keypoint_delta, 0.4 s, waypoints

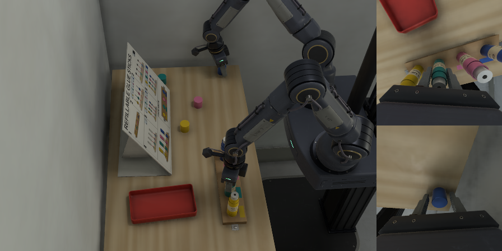R 161 1409 1496, 25 97 7, -28 0 96, 52. L 158 1351 881, 0 100 0, 32 0 95, 37. Base. Camera 1430, 1 77 64, 100 -1 0

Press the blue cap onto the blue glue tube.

R500501500486499551515499451 L500500500504500514495499486 B500500500
